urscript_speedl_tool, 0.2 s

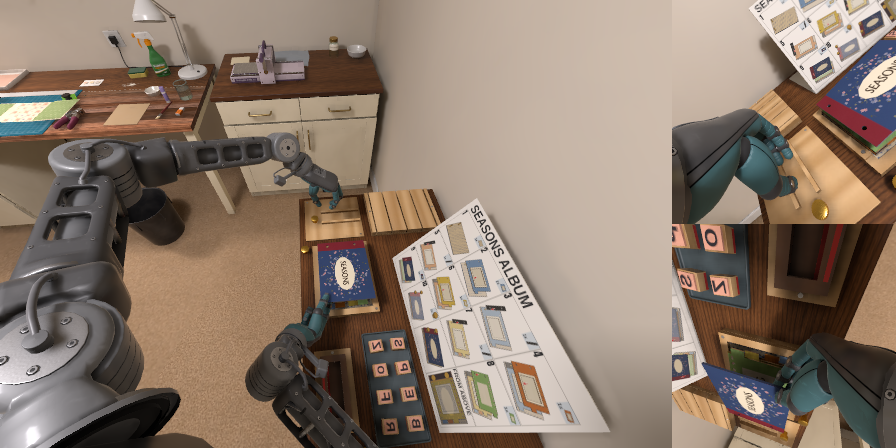R -25 634 219, 37 6 93, 0 100 -7, 0, tips 14 41 123, 24 52 125, 5 53 124, -10 43 56. L -32 608 509, 0 100 0, -100 0 4, 23, tips 15 -28 124, 24 -65 125, 6 -66 125, -10 -40 66. Base. Head 48 55. Camera 686, 0 82 58, 100 0 0

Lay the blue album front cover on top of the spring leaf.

speedl(in_tool([-0.001, 0.024, 0.002, 0.07, 0.01, 0.03]), a=5) # right
rq_move(255) # right
set_thumb([0.000, 0.000, 0.000]) # right
set_index([0.000, 0.000, 0.000]) # right
set_middle([0.000, 0.000, 0.000]) # right
set_ring([0.000, 0.000, 0.000]) # right
speedl(in_tool([0.000, 0.000, 0.000, 0.00, 0.00, 0.00]), a=5) # left
rq_move(194) # left
set_thumb([0.000, 0.000, 0.000]) # left
set_index([0.000, 0.000, 0.000]) # left
set_middle([0.000, 0.000, 0.000]) # left
set_ring([0.000, 0.000, 0.000]) # left
set_base([0.000, 0.000, 0.00])
set_head([0.00, 0.00])
